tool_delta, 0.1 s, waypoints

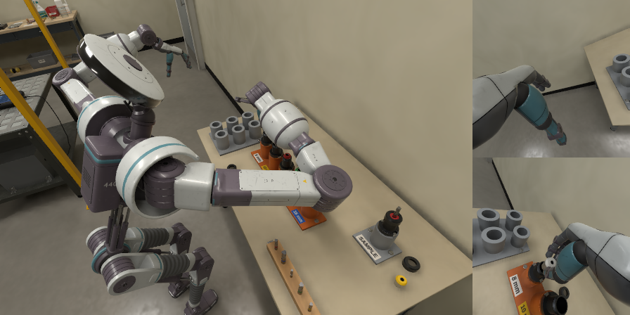R 75 718 997, 0 100 0, 48 0 88, 23, tips 22 34 153, 34 78 154, 9 78 155. L -395 586 1424, 0 100 0, -75 0 -66, 119, tips 22 14 152, 30 -130 154, 6 -130 154. Camera 916, -7 68 73, 99 10 0

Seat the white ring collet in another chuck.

R499500529500499500485t500511497i499494498m500494498 L501500499
